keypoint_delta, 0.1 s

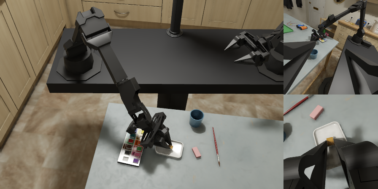R 101 886 527, 59 77 -26, -40 0 -92, 15. L 340 662 775, -91 23 -34, -35 0 94, 66. Camera 1709, 0 75 66, 100 0 0

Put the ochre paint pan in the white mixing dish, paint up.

R500503500499499496502499504 L500500500
